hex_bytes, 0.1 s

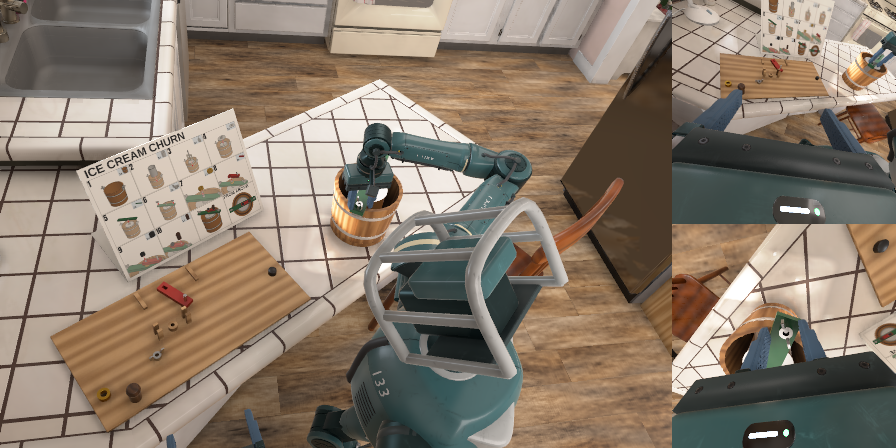R 204 954 912, 0 100 1, -97 0 -23, 40. L -69 852 294, -27 45 85, 93 -9 35, 110. Base. Camera 1150, 11 75 65, 99 -15 0

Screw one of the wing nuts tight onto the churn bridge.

800800800800800800FFF800800800800800800000800800800
